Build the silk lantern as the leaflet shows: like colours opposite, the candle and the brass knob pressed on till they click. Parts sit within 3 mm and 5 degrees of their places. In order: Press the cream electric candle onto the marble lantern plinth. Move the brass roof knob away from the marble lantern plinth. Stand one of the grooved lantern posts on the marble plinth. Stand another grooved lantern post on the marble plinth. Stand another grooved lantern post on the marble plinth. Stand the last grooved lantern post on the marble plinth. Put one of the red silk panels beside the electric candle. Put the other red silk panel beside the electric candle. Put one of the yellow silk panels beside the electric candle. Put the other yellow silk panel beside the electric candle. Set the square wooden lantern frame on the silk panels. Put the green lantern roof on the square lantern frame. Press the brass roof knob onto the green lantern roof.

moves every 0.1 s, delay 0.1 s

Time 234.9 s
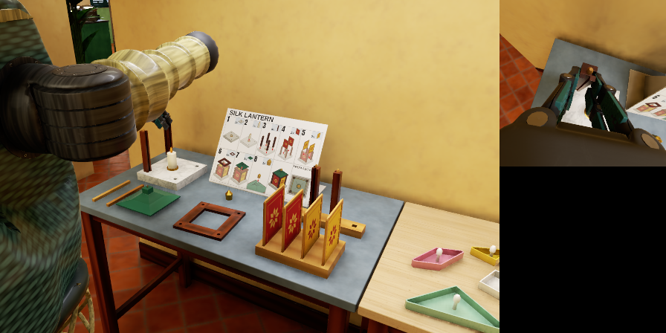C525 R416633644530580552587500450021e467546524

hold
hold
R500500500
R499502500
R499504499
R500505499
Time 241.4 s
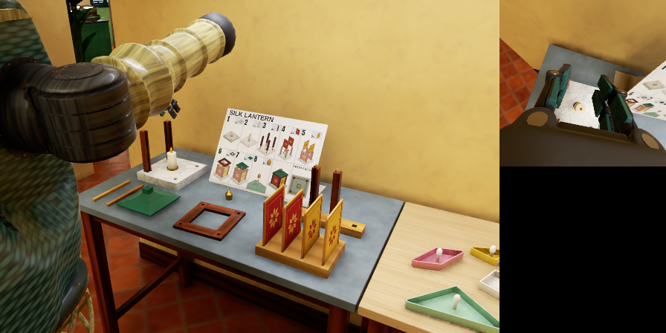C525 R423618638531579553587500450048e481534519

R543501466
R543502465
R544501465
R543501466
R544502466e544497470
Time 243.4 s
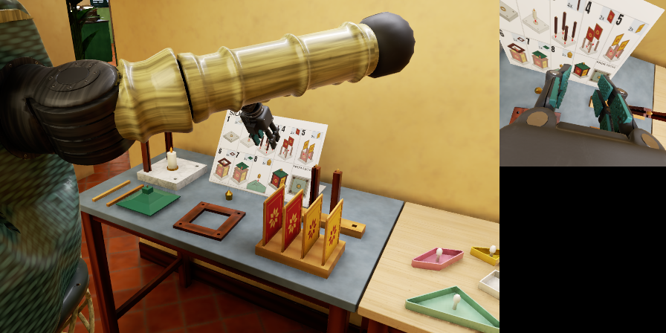C525 R519620561530580552587500451048e563530438

R541501467
R538500470
R534500473
R530501476
R525502479
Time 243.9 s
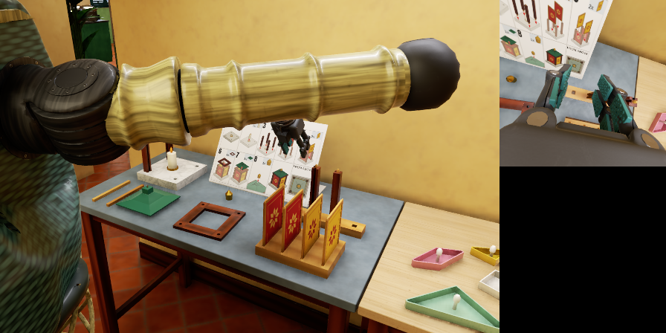C525 R540621544530580552587500451048e570538409

R520503484
R516505487
R511507491
R507509494
R504507496
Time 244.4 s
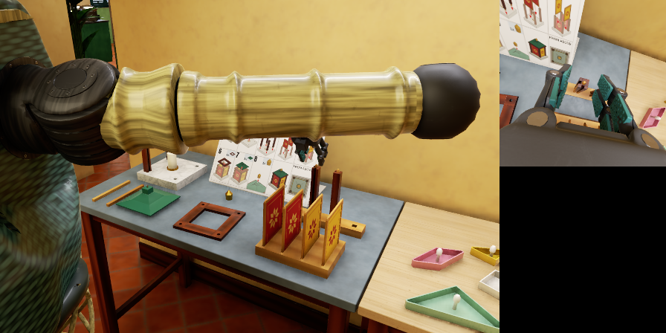C525 R551623535530580552587500450048e571544396

R501503498
hold
hold
hold
hold
R498500501
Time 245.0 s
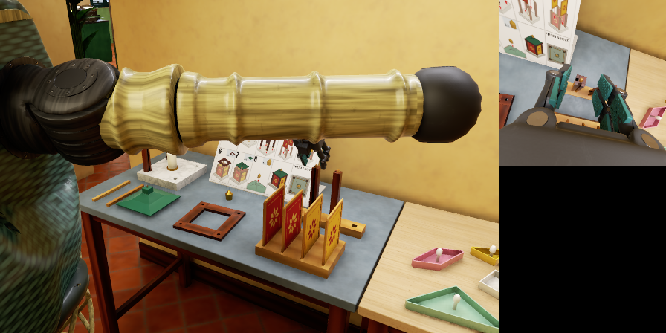C525 R552625534530580552587500450048e571544395

hold
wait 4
R499499500
hold
hold
R499508500
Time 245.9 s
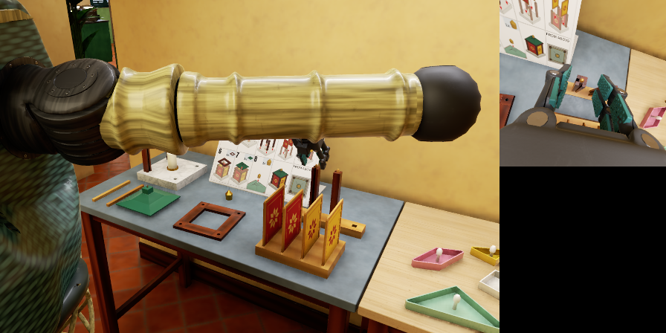C525 R552625534530580552587500450048e571544395

R499518500500500500492
R500525500
R500527500500500500488
R499523500
R499514500500500500496
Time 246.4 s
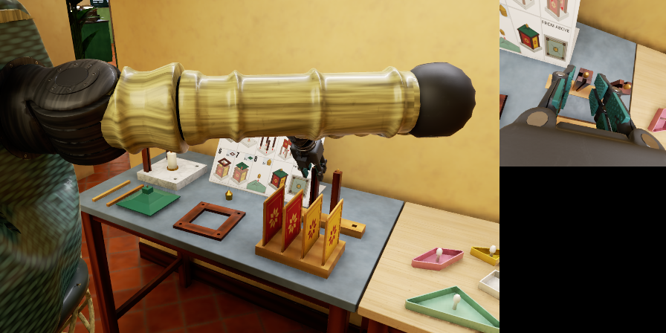C525 R552637534530580552587500450036e571544399

R499507500
R499503500
R499501500
hold
R499500500500500500497
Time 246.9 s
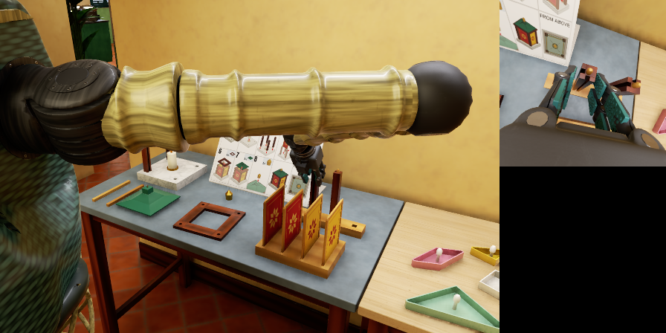C525 R552640534530580552587500450032e571544401

hold
hold
R500499500500500500471
hold
hold
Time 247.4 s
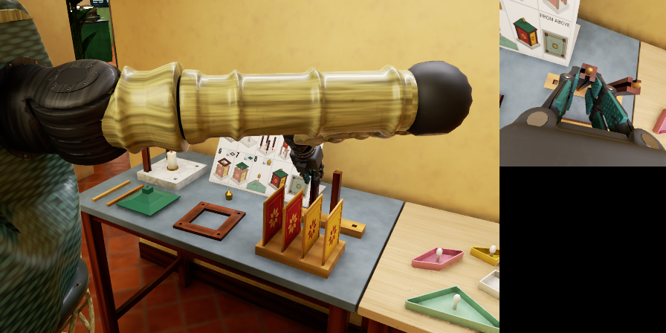C525 R552640534530580552587500450021e571544401

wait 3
R499490499
R499480499
R499472500
R497469501
R492465506
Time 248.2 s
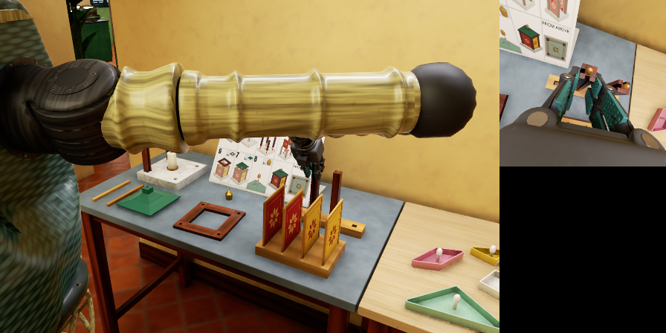C525 R552633534530580552587500450021e571544398

R485465512
R473474521e498487528
R463485528e496483543
R458493532e493480552
R456495534e490480555
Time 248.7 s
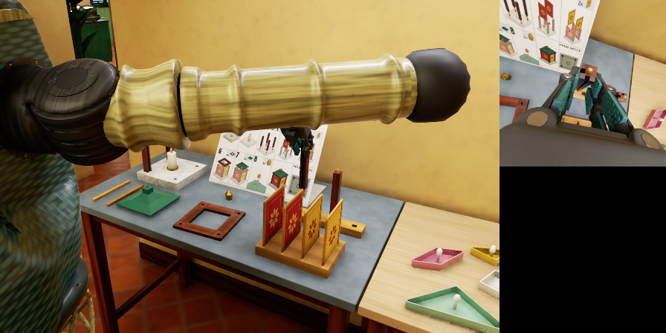C525 R542619542530580552587500450021e570538407

R457496533e487483555
R458496533
R458497533
R457497533
R457496532
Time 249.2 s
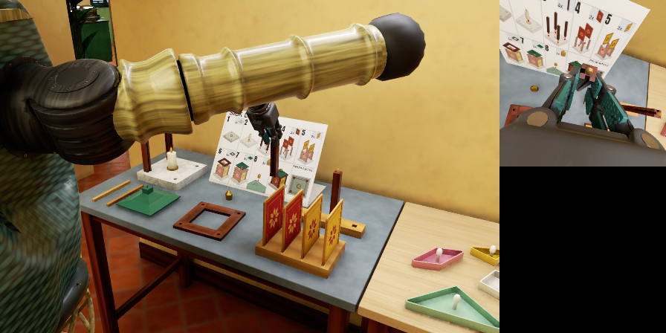C525 R519617561530580552587500450021e563528437

R457496532
R457496533
R457496534e473495545
R458497532e472499543
R457497532
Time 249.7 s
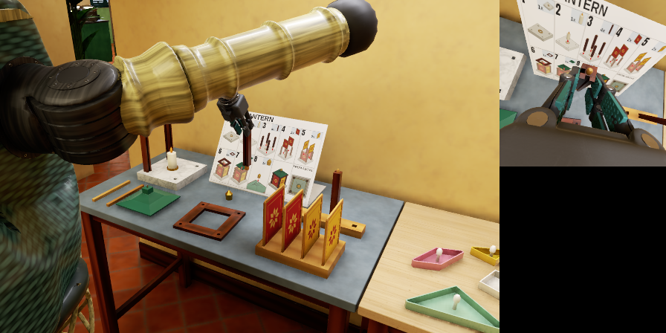C525 R496615580530580552587500450021e549523464

R457496532
R457496532
R458497533
R458497533
R458499532
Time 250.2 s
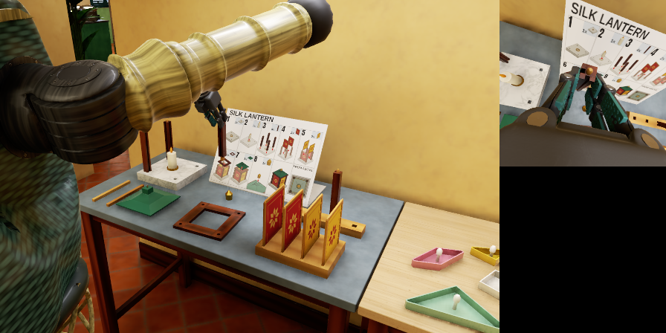C525 R473614598530580552587500450021e531522487

R460502530
R463508528
R467515525
R472520522
R476521519
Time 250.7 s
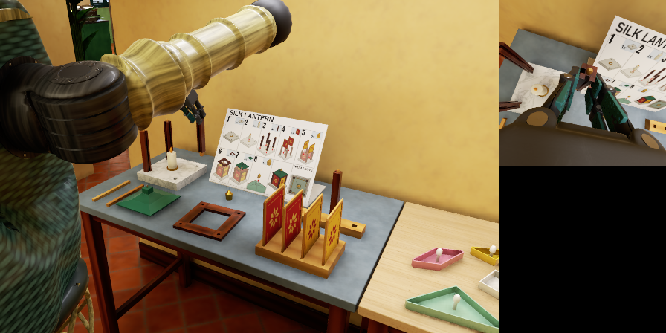C525 R452618614530580551587499450021e511525504

R481519515
R485516511
R490513507
R494510505
R497506502
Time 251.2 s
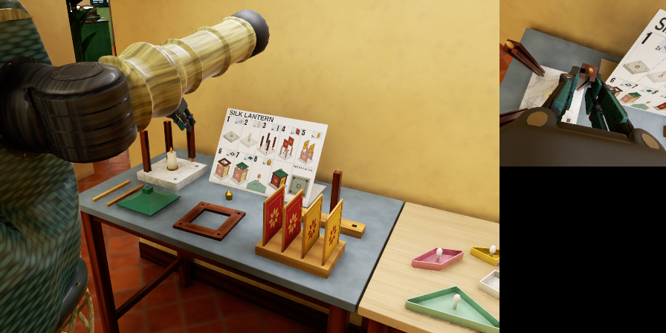C525 R442627622530580552587500450021e499533511

hold
hold
hold
hold
hold
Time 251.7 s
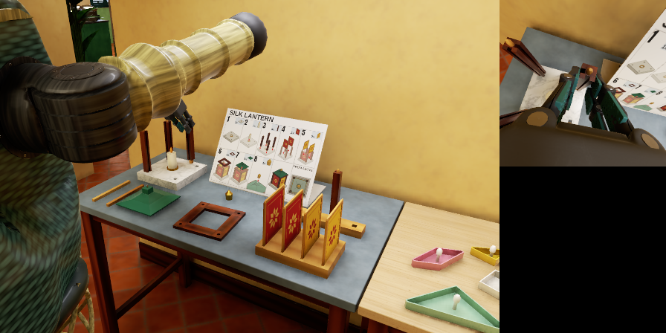C525 R441629623530580552587500450021e498534512

R501500500
hold
hold
R499499499
hold
hold
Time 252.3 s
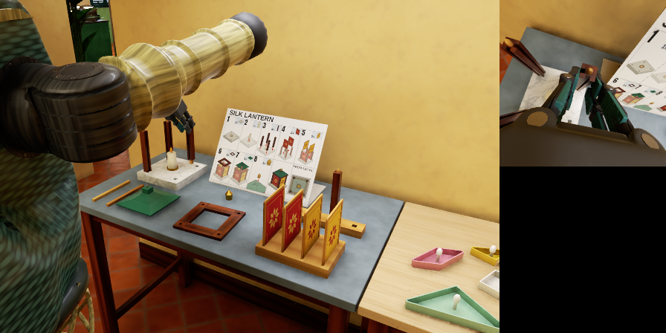C525 R441629623530580552587500450021e498534512

hold
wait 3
R507503505
R513506510
R512509509
R508509506501501500500
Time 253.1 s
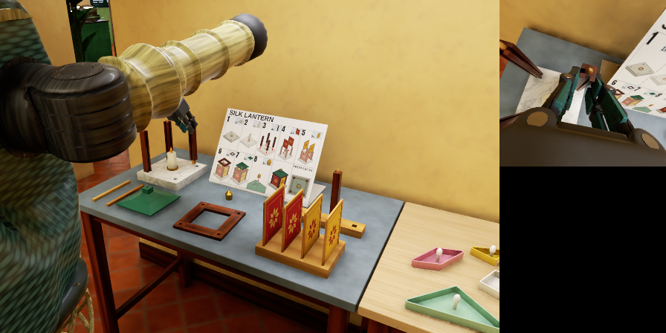C525 R444630624530580552587500450021e499535512

R504506503
hold
hold
hold
R500501499
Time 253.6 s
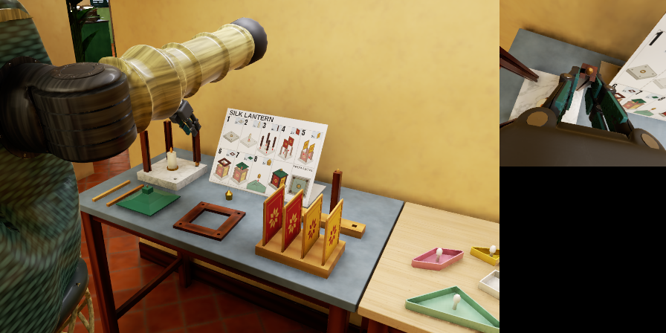C525 R447633627531580552586500449021e498537512

R500503500e501505500
R499505500
R500505500
R500505500
R500505500
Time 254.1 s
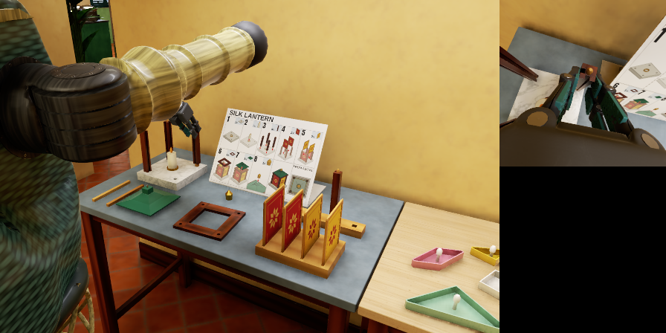C525 R447635627530580552586500449021e499539512

R500505500500500499500
R500504500
R500505499
R500505499
R500505500
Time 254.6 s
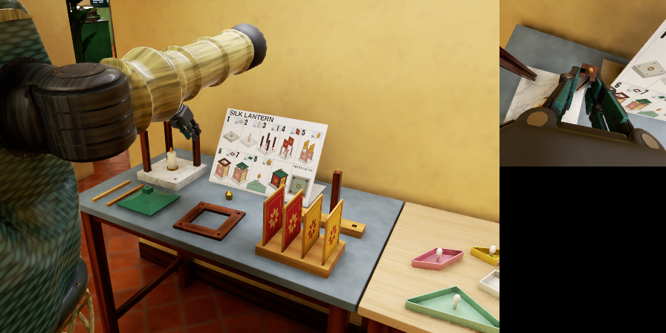C525 R447638627531580552586500449021e498540513

R500500500
hold
hold
hold
hold
hold
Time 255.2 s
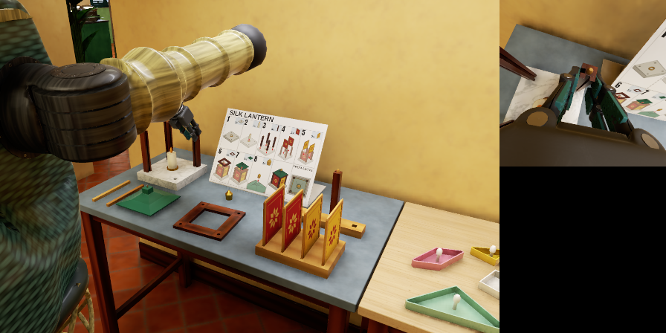C525 R447638627531579552586500450021e498541513

R499500500500500500527
hold
hold
R500499500
hold
R500491499
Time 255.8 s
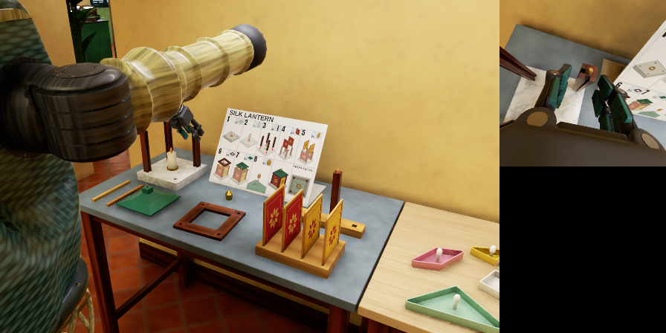C525 R447638627531579552586500450048e498541513

R500482499
R500471500
R501463499
R506463495
R512470489
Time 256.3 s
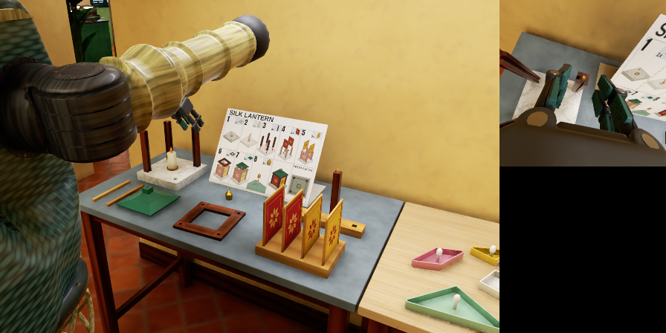C525 R447627626530579553586500450048e500534511

R522483482499500500500
R531494476
R538500469
R542501466
R543501465
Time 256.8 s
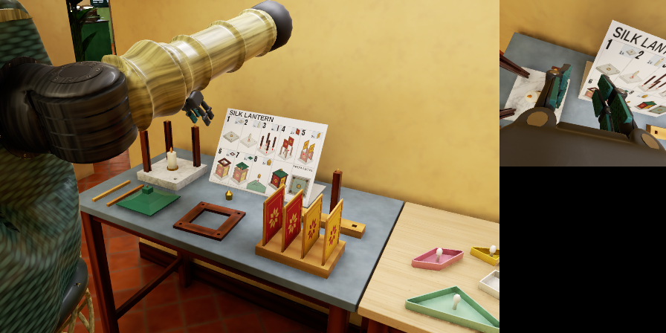C525 R460618615530580552586500450048e515526501

R543501464
R542501464e540499462
R542501465e538501461
R544501465e536502460
R543500465
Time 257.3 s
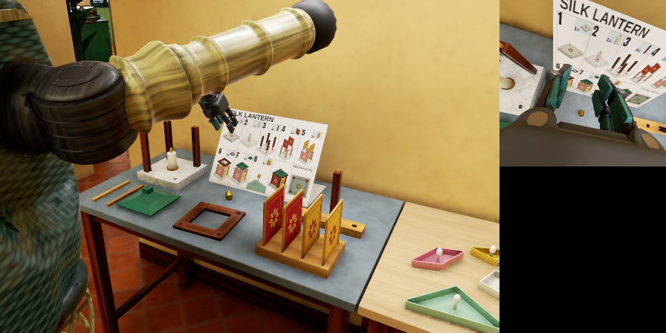C525 R483619596530580552586500450048e537525481

R542501464
R542501465
R542501465
R543500465
R543500465
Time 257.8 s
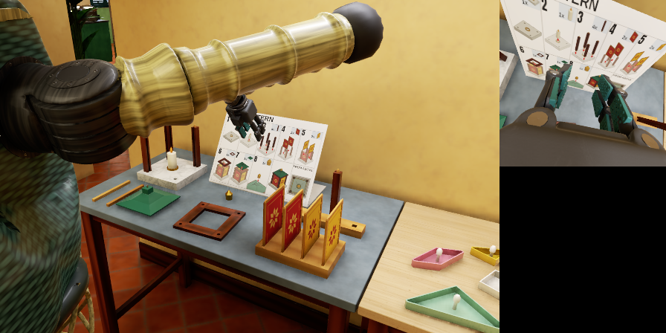C525 R507619576530580552586500450048e554526456

R542500464
R542501464
R542500465500500499500
R542501465
R542501465
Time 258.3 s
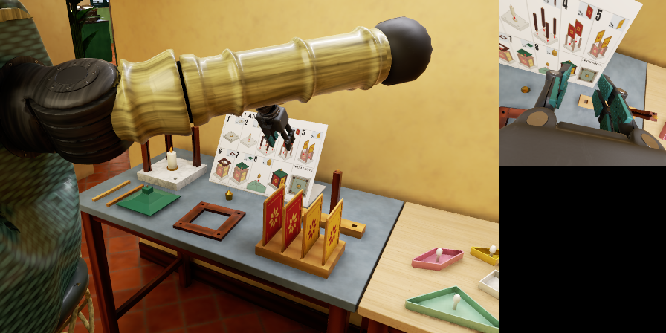C525 R531620556530580552587500450048e566531427

R542500465
R540500466
R536500469
R533501472
R529501476
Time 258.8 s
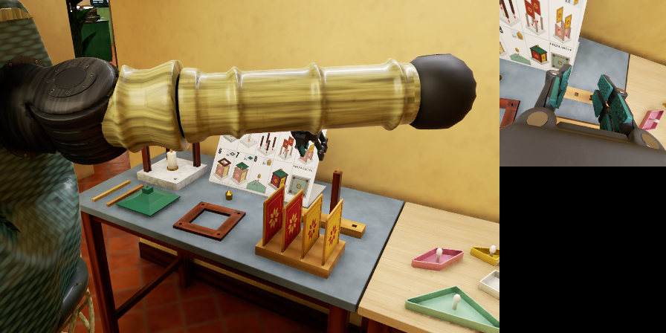C525 R553620537530580552587500450048e571542397

R524502480
R519503484
R515505487
R510507491
R506509495
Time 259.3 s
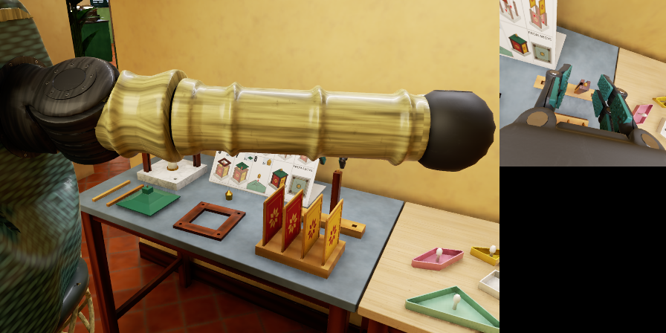C525 R566622527530580552587500450048e570550382

R503507497
hold
R499499500
hold
hold
hold
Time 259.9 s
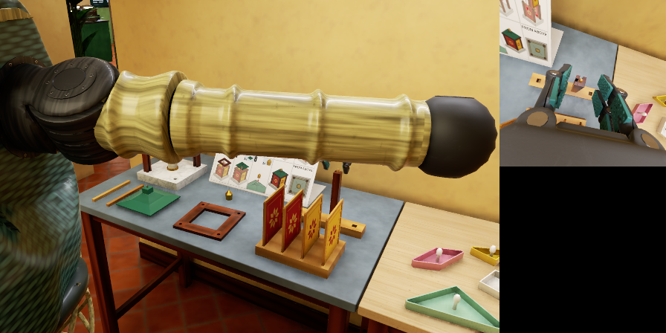C525 R568625525531580552587500450048e570551380

hold
R499499500
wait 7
R499509501500499500500
R499519501500499500492
R499526500
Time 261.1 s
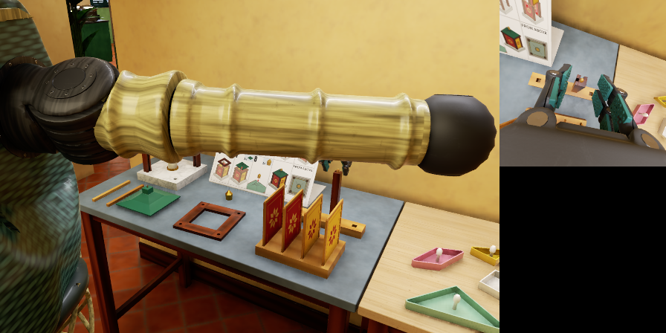C525 R568628526530580552587500451048e570551381

R499529500500500500491
R499523500
R499515500500500500496
R499508499
R499504500
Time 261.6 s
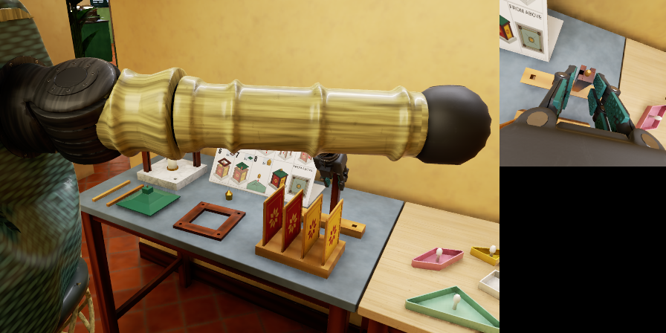C525 R568640526530580552587500450032e571549386

hold
R499500500
R499499499500500500497
hold
R499499500
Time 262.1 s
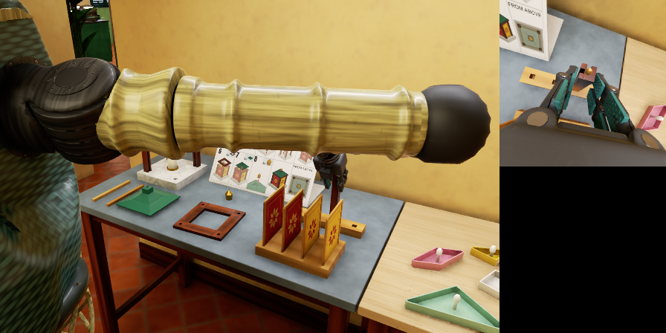C525 R568641525530580552587500450029e571549386

R499499501500500500471
hold
hold
hold
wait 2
R499490499
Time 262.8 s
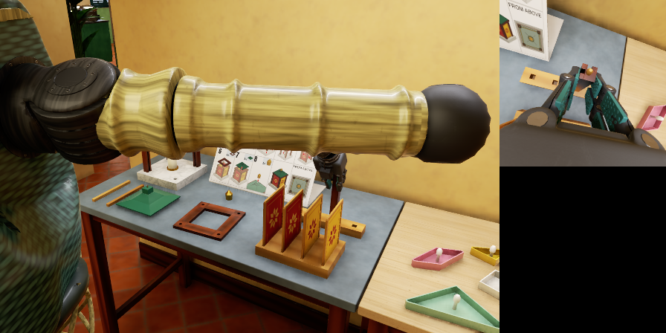C525 R568640526530580552587500450021e571549386

R499480499
R499472500
R498469501
R491467504
R481467509
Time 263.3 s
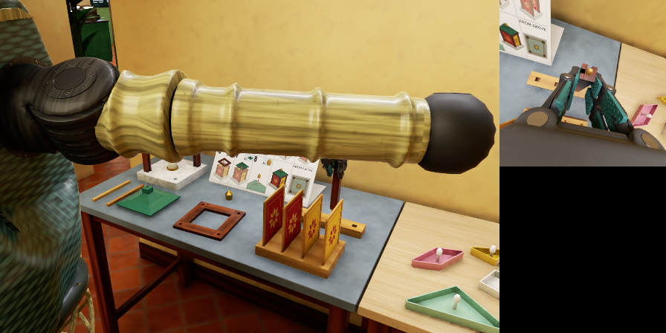C525 R567628526530580552587500451021e570551382

R469477516
R457490522
R452498525e501479545
R450501525e499482547
R449502524
